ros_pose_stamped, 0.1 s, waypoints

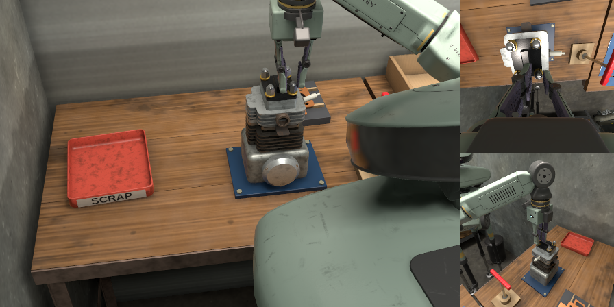R 690 -41 249, 0 0 -100, -22 -98 0, 21. Base. Camera -133 288 846, 73 -19 -66, -26 -97 -2
pose: {position: {x: 0.6901, y: -0.0407, z: 0.2491}, orientation: {x: 0.994, y: -0.109, z: 0.001, w: 0.001}}
gripper: {position: 0.0209}
base: {forward: 0.0000, left: 0.0000, turn_left: 0.000}

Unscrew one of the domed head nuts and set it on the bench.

pose: {position: {x: 0.6882, y: -0.0401, z: 0.2491}, orientation: {x: 0.895, y: -0.445, z: 0.003, w: 0.000}}
gripper: {position: 0.0207}
base: {forward: 0.0000, left: 0.0001, turn_left: 0.000}
